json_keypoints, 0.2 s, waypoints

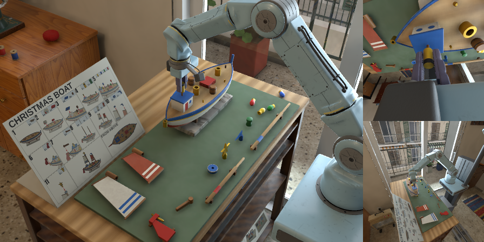R 650 -22 200, -2 1 -100, -1 -100 -1, 16. Base. Camera -31 942 1054, 44 -62 -65, -82 -57 0
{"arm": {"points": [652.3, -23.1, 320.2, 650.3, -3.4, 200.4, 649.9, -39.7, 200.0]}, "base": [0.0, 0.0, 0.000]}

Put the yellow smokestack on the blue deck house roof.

{"arm": {"points": [652.1, -23.9, 318.7, 650.6, -8.3, 198.9, 650.1, -35.7, 198.5]}}
